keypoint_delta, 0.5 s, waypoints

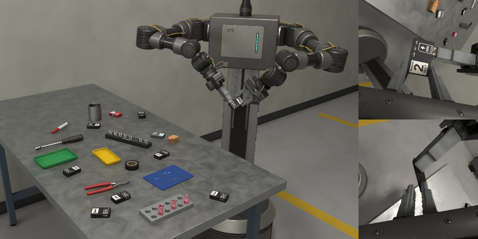R 230 587 1725, 59 74 -34, 21 -54 -81, 13. L 289 588 1717, -58 68 46, -59 -73 34, 39. Base. Camera 824, 0 37 93, 100 -1 0

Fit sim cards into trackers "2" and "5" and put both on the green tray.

R473466516499502503501498496 L514517492523527489476470515 B500500499
